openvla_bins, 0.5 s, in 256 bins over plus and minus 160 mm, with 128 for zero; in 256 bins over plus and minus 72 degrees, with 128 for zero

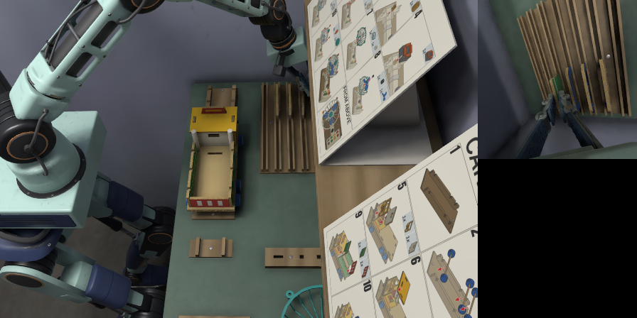R 193 -189 1274, 47 51 72, -88 24 40, 9. Base. Camera 1024, -7 -57 -82

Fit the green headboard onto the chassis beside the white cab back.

119 127 127 128 128 128 10 128 128 128
